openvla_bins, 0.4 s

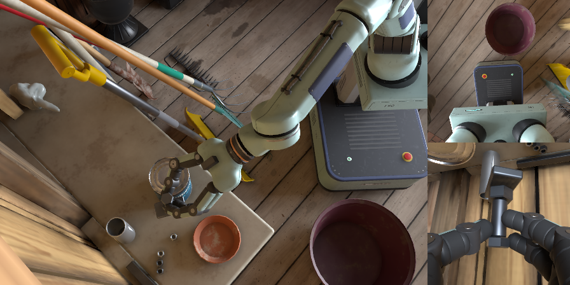R -88 120 858, -74 56 38, 45 83 -34, 12, tips 0 -18 175, 15 12 175, -15 21 178. L 738 20 750, 1 38 93, -100 4 -1, 152, tips 0 92 177, 15 -91 178, -15 -91 178. Camera 1990, -1 -38 -93

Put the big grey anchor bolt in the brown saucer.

189 161 136 128 128 128 0 128 128 128 128 128 128 128 128 128 128 128 128 128 128 128 255 128 128 128 128 128 128 128 128 128
